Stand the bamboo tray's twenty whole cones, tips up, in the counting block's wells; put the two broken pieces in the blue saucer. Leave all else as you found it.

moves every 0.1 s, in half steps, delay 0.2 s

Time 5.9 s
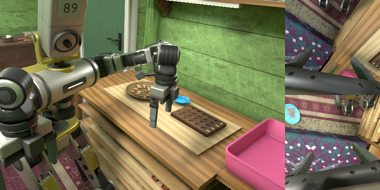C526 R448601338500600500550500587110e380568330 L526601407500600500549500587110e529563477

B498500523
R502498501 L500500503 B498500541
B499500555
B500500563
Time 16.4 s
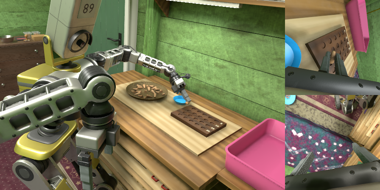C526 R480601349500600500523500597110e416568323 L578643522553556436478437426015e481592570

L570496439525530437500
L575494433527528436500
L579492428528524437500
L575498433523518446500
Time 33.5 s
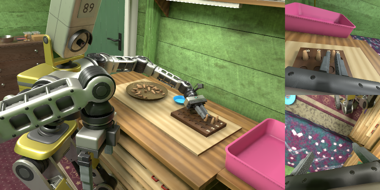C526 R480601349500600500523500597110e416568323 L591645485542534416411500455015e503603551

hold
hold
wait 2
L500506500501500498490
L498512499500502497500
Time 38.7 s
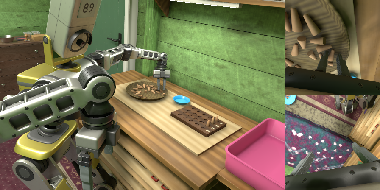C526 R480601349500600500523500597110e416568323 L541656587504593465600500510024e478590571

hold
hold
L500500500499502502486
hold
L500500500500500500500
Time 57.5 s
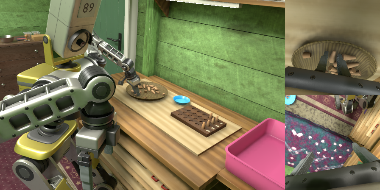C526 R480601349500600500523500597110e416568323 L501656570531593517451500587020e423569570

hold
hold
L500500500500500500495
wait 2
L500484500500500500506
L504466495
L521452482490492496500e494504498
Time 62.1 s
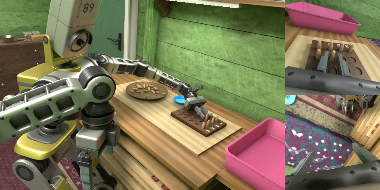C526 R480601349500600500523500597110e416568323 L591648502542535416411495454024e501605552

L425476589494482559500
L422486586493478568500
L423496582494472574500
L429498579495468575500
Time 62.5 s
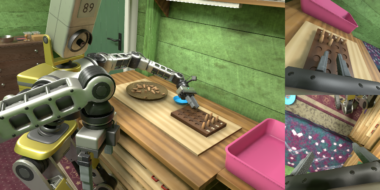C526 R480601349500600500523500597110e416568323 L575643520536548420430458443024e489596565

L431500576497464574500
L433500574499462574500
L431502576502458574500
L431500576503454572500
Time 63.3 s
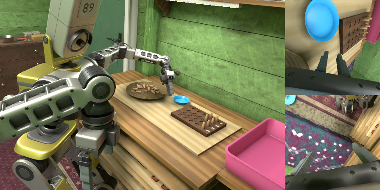C526 R480601349500600500523500597110e416568323 L548643550517577438533436430024e468589574

L425502583516438561500e467500508
L422502586518436558500e461500508
L418504591519434554500e459498507
L417506592520436550500e464496505
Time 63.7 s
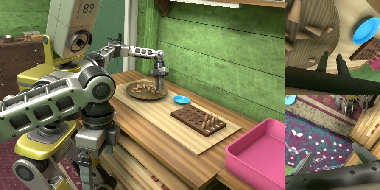C526 R480601349500600500523500597110e416568323 L530644571503589454587475457024e460588576

L430512577518452537500e470498503
L447516555513470522500
L469520526505486510500
L486520507
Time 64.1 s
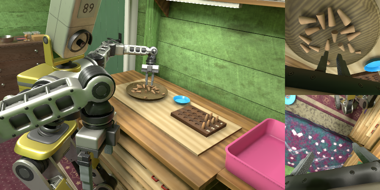C526 R480601349500600500523500597110e416568323 L516646585495593464599499485024e453587577

L498514499
hold
hold
hold
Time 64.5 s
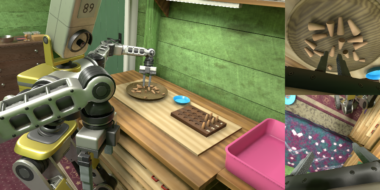C526 R480601349500600500523500597110e416568323 L516649585495593464599500486024e452587577

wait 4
L501514493
L501530487
L501534487
L498528490
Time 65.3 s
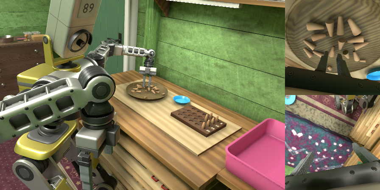C526 R480601349500600500523500597110e416568323 L516652584495593464599500486024e453587577

L498518493
L498510496
hold
L500502500
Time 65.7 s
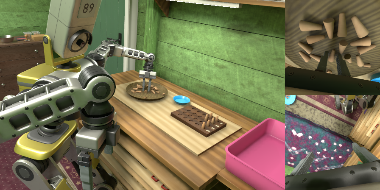C526 R480601349500600500523500597110e416568323 L515656582495593464599500486024e453587577

L500500500500502500487
hold
L500500500
hold
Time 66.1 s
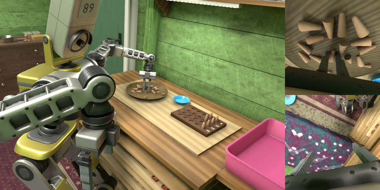C526 R480601349500600500523500597110e416568323 L515656582495593464599500485016e453587577

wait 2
L500482500
L504464495500502497500
L522450474495516488500
L542448449487534478500
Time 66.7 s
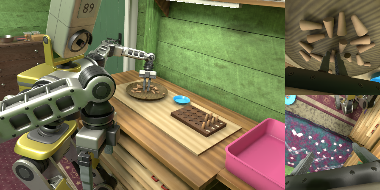C526 R480601349500600500523500597110e416568323 L516653582495593464599499484016e452587577

L563460422481552464500
L576476404478562452500
L577490400481566446500
L574494406482564442500
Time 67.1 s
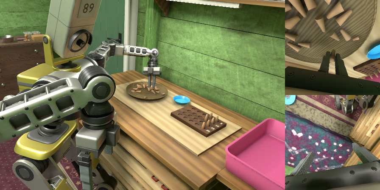C526 R480601349500600500523500597110e416568323 L528644567503588454584473454016e456588577

L572496411484562439500
L569498414487560436500
L568500413490556433500
L568500416491552431500
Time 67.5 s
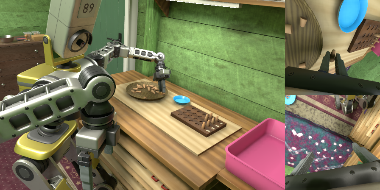C526 R480601349500600500523500597110e416568323 L543643547515578439536438430016e464589576

L565500419495550429500
L564500421498546429500
L564500421498542429500
L564502423500538431500e550506482
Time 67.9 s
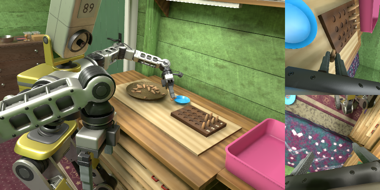C526 R480601349500600500523500597110e416568323 L557643529526564428474433431016e473590573

L564502423502532430500e554504478
L564500421505530430500
L565502419507526432500
L568504416507524432500
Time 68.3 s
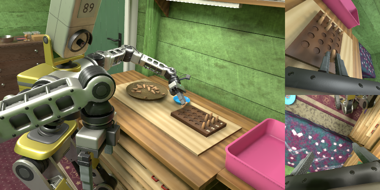C526 R480601349500600500523500597110e416568323 L572643510536547420425464445016e484591568

L567508417507518440500
L557514425507514453500
L539516446504506471500
L522518469
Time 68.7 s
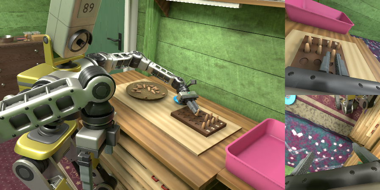C526 R480601349500600500523500597110e416568323 L585645493542535416411499455015e496598559

L509512487
hold
hold
hold
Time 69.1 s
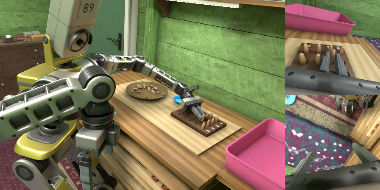C526 R480601349500600500523500597110e416568323 L587647490543534417411501454015e499601556

hold
hold
hold
L499500502
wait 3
L500506500503502500490
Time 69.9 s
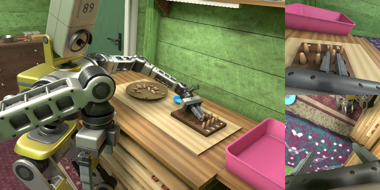C526 R480601349500600500523500597110e416568323 L586647491543534417411501454015e499601556

L501512498504502501500
L501514498
L498514499
L498510499
L500504500500500500510
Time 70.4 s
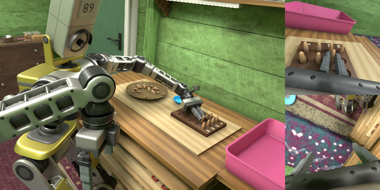C526 R480601349500600500523500597110e416568323 L586650491542536417411501455015e499602555

hold
L500500500
hold
hold
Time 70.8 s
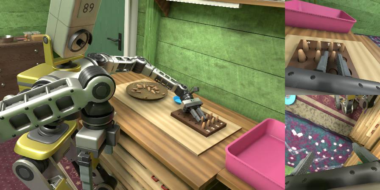C526 R480601349500600500523500597110e416568323 L586650491542536417411501455025e499602555

L492492515
L480482535503500500500
L459472568513500501500
L441468589527500502500
L429476603540502506500
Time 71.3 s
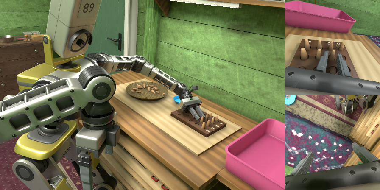C526 R480601349500600500523500597110e416568323 L582647498542540418411503455025e494598560

L425486604549504508500
L424496606555506510500
L422500607559506512500
L421502612565508514500
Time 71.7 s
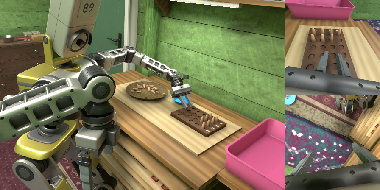C526 R480601349500600500523500597110e416568323 L567643520538566435409513460025e477590571

L420502616568510517500
L417502619568512519500
L417502619568514522500
L417502619566514525500
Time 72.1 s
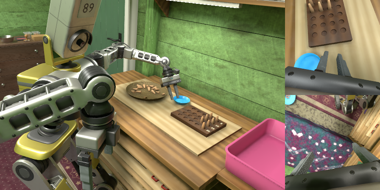C526 R480601349500600500523500597110e416568323 L552644541529590466406519472025e465589575

L417502619561514527500e469506505
Re503504500 L417504619557514526500e465508504
L420504616551512526500e462504504
L432508600540508521500e463498503
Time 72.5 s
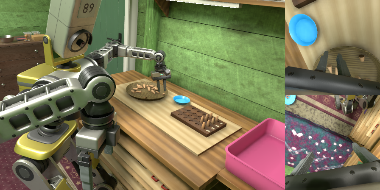C526 R480601349500600500523500597110e417569323 L533644569509599512401510491025e457590577

L446516577527506515500e470500501
L468522549513504509500
L486522525
L496514510
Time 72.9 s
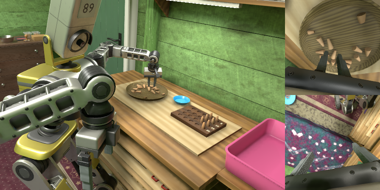C526 R480601349500600500523500597110e417568323 L521647585499595532400501497025e450589577

hold
hold
hold
hold
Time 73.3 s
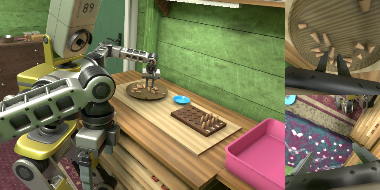C526 R480601349500600500523500597110e417568323 L521649587499595532400500497025e450589577

hold
L501500498
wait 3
L499516504
L499530510
